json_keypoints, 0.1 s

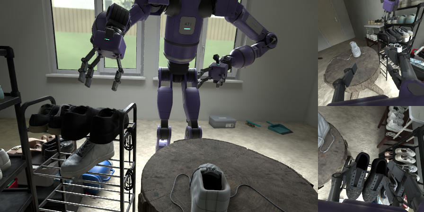R 593 -389 877, 42 -20 -89, -17 -98 14, 88. L 317 75 849, 73 -59 -34, -62 -79 6, 88. Camera 1233 -254 986, -96 9 -27, 8 100 5
{"right": {"points": [542.8, -365.3, 983.4, 602.5, -336.4, 869.8, 583.9, -441.6, 884.5]}, "left": {"points": [229.7, 145.9, 890.0, 283.9, 32.3, 852.1, 350.2, 116.9, 846.1]}}

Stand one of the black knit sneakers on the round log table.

{"right": {"points": [545.8, -366.1, 975.8, 602.3, -356.6, 865.0, 590.6, -422.9, 874.2]}, "left": {"points": [229.9, 145.8, 890.1, 284.1, 32.1, 852.2, 350.4, 116.6, 846.2]}}
